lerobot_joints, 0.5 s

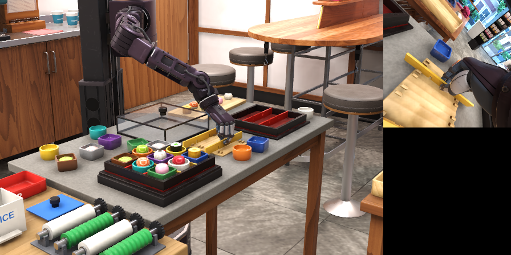R joints 88 80 -118 87 54 -35 62, 466 -506 28, 0 0 -100, 87 -49 0, 3, tips 13 30 105, 20 45 106, 5 45 105, -8 34 55, -18 33 50. Torso joints 661. Base. Camera 628 -2088 607, -16 93 -32, 99 17 -1
{"j1.pos": 88.3, "j2.pos": 80.3, "j3.pos": -118.0, "j4.pos": 86.6, "j5.pos": 53.8, "j6.pos": -34.7, "j7.pos": 61.8, "grip.pos": 4, "thumb_x.pos": 12.7, "thumb_y.pos": 29.8, "thumb_z.pos": 104.7, "index_x.pos": 20.1, "index_y.pos": 45.3, "index_z.pos": 105.8, "middle_x.pos": 5.5, "middle_y.pos": 45.2, "middle_z.pos": 105.4, "ring_x.pos": -8.2, "ring_y.pos": 34.0, "ring_z.pos": 55.4, "little_x.pos": -17.7, "little_y.pos": 32.7, "little_z.pos": 49.6, "t1.pos": 660.6, "forward.pos": 0.0, "left.pos": 0.0, "turn_left.pos": 0.0}

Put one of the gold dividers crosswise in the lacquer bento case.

{"j1.pos": 89.7, "j2.pos": 81.4, "j3.pos": -117.1, "j4.pos": 87.9, "j5.pos": 54.9, "j6.pos": -36.8, "j7.pos": 60.0, "grip.pos": 0, "thumb_x.pos": 14.8, "thumb_y.pos": 48.5, "thumb_z.pos": 97.4, "index_x.pos": 18.0, "index_y.pos": 35.9, "index_z.pos": 101.5, "middle_x.pos": 4.7, "middle_y.pos": 38.0, "middle_z.pos": 100.9, "ring_x.pos": -8.2, "ring_y.pos": 34.0, "ring_z.pos": 52.4, "little_x.pos": -16.8, "little_y.pos": 33.3, "little_z.pos": 46.6, "t1.pos": 660.6, "forward.pos": 0.1, "left.pos": 0.0, "turn_left.pos": 0.0}
